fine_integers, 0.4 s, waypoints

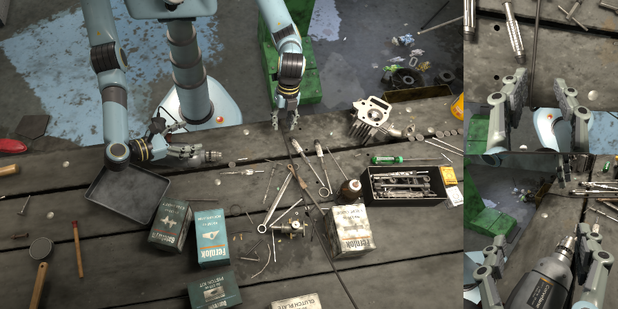R 548 60 122, -42 84 -34, 89 45 0, 85. L 489 353 61, 27 -3 -96, 19 -98 8, 36. Camera 1063 175 1019, -45 0 -90, 5 100 -2
54794,6015,12246,-10401,-16979,-7333,8481,48861,35276,6073,30443,3080,4146,3589

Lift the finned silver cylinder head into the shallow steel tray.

54806,6018,12239,-10405,-16983,-7332,8481,47296,35901,5850,30842,1456,3625,3590
